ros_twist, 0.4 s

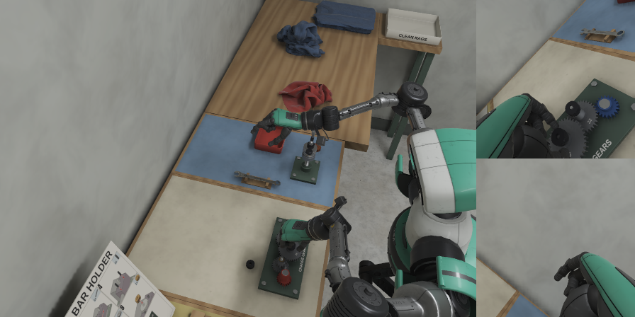R 564 -241 231, 60 10 -79, 78 13 61, 39, tips 15 9 124, 16 84 126, 6 43 74, -10 40 66, -22 40 60. L 399 30 74, 0 0 -100, -96 26 0, 17, tips 15 -24 125, 15 -70 125, 7 -43 72, -10 -42 64, -21 -39 59. Base. Camera 404 798 1142, 16 -70 -70, -96 -26 4

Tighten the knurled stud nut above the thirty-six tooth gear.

right_twist: {linear: {x: 0.000, y: 0.000, z: 0.000}, angular: {x: 0.00, y: 0.00, z: 0.00}}
right_gripper: {position: 0.040}
right_thumb: {thumb_x: 0.000, thumb_y: 0.000, thumb_z: 0.000}
right_index: {index_x: 0.000, index_y: 0.000, index_z: 0.000}
right_middle: {middle_x: 0.000, middle_y: 0.000, middle_z: 0.000}
right_ring: {ring_x: 0.000, ring_y: 0.000, ring_z: 0.000}
right_little: {little_x: 0.000, little_y: 0.000, little_z: 0.000}
left_twist: {linear: {x: 0.001, y: 0.000, z: 0.001}, angular: {x: -0.01, y: -0.01, z: 2.08}}
left_gripper: {position: 0.017}
left_thumb: {thumb_x: 0.000, thumb_y: 0.000, thumb_z: 0.000}
left_index: {index_x: 0.000, index_y: 0.000, index_z: 0.000}
left_middle: {middle_x: -0.002, middle_y: 0.001, middle_z: 0.004}
left_ring: {ring_x: 0.000, ring_y: 0.005, ring_z: 0.004}
left_little: {little_x: -0.001, little_y: 0.000, little_z: 0.003}
cmd_vel: {linear: {x: 0.000, y: 0.000}, angular: {z: 0.000}}
